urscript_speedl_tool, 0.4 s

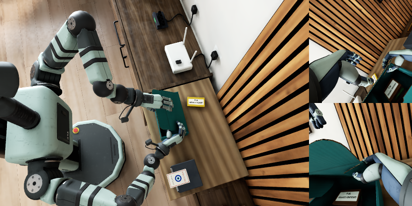R 100 1009 255, 10 25 96, 96 -27 -3, 10, tips 13 28 104, 18 48 104, 3 54 106, -10 63 102. L 32 883 282, 42 91 -1, -91 42 6, 62, tips 12 -2 104, 18 -77 105, 3 -77 105, -10 -77 103. Base. Camera 1135, 0 94 33, 100 0 0

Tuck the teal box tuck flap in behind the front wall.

speedl(in_tool([0.000, 0.000, 0.000, 0.00, 0.00, 0.00]), a=5) # right
rq_move(255) # right
set_thumb([0.000, 0.009, -0.003]) # right
set_index([0.000, -0.003, -0.003]) # right
set_middle([0.000, -0.005, -0.002]) # right
set_ring([0.000, 0.000, 0.000]) # right
speedl(in_tool([-0.030, -0.022, 0.076, 0.01, 0.00, -0.02]), a=5) # left
rq_move(60) # left
set_thumb([0.000, 0.000, 0.000]) # left
set_index([0.000, 0.000, 0.000]) # left
set_middle([0.000, 0.000, 0.000]) # left
set_ring([0.000, 0.000, 0.000]) # left
set_base([0.000, 0.000, 0.000])
